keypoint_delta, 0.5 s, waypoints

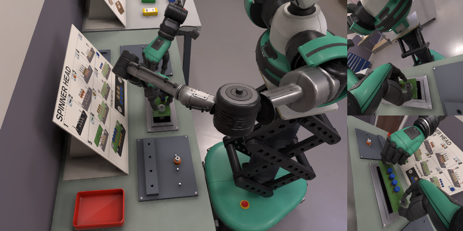R -44 726 859, 0 100 1, -68 1 -73, 17, tips 15 25 124, 15 69 125, 6 43 74, -10 40 66, -21 39 60. L -28 721 704, -2 100 1, -86 -1 -52, 16, tips 15 -25 124, 15 -69 126, 6 -43 74, -10 -41 66, -21 -39 59. Base. Camera 808, 1 74 67, 100 -2 0

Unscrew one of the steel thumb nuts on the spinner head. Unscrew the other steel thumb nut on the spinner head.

R498503501507500467493500528t500500500i500500500m500500500r500500500l500500500 L499506501497499538505500458t500499500i500500500m500500500r500500501l500500500 B500500500
